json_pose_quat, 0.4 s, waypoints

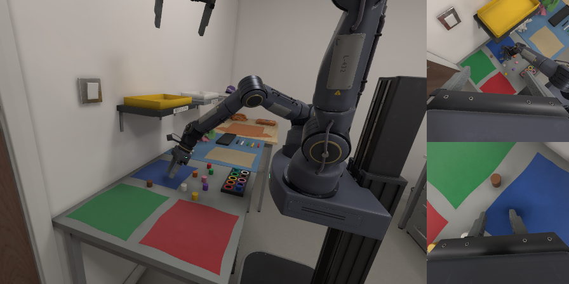R 609 54 54, 35 35 -87, 70 -71 0, 46. L 477 245 605, 41 -40 -82, -70 -71 0, 110. Base. Camera 201 780 480, 27 -91 -31, -95 -31 8
{"right": {"position": [0.609, 0.054, 0.054], "rotation": [0.099, -0.894, -0.367, -0.237], "gripper": 0.046}, "left": {"position": [0.477, 0.245, 0.605], "rotation": [0.115, 0.882, -0.363, 0.277], "gripper": 0.110}, "base": [0.000, 0.000, 0.000]}

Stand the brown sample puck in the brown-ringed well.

{"right": {"position": [0.669, 0.112, 0.028], "rotation": [0.098, -0.892, -0.371, -0.241]}}
